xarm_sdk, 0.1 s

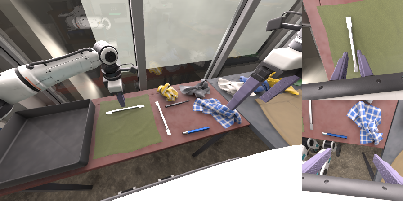R 277 -390 1023, 0 0 -100, 0 -100 0, 128. L 517 42 872, 3 0 -100, -100 0 -3, 27. Base. Head -14 49. Camera 146 -19 1277, 64 -16 -75, -25 -97 0
right.set_servo_cartesian([276.8, -390.0, 1023.5, -180.0, 0.0, 0.0])
right.set_gripper_position(850)
left.set_servo_cartesian([517.1, 41.8, 872.5, -178.1, -0.1, -89.9])
left.set_gripper_position(180)
base.move(0.0, 0.0, 0.0)
head.move(-14.2, 48.7)

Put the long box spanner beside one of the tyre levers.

right.set_servo_cartesian([276.9, -390.0, 1023.5, -180.0, 0.0, 0.0])
left.set_servo_cartesian([517.8, 48.8, 877.2, -178.2, -0.1, -89.9])
